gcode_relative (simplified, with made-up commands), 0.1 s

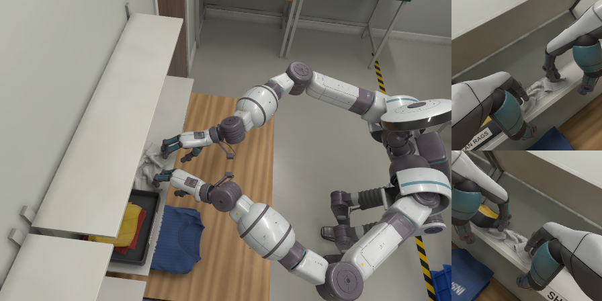R 1028 146 1097, 56 14 -82, 79 20 58, 61, tips 21 18 153, 30 99 154, 5 99 155. L 1024 284 1100, 56 -13 -82, -80 18 -58, 61, tips 22 -17 153, 30 -98 154, 6 -99 155. Base. Camera 828 881 2194, 1 -59 -81, -99 -10 7

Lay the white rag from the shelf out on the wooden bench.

T1 G91 G1 X2.6 Y0.3 Z-3.2 A0.0 B0.0 C0.0 S61.7
T2 G91 G1 X3.3 Y-0.9 Z-3.4 A0.0 B0.0 C0.0 S61.9
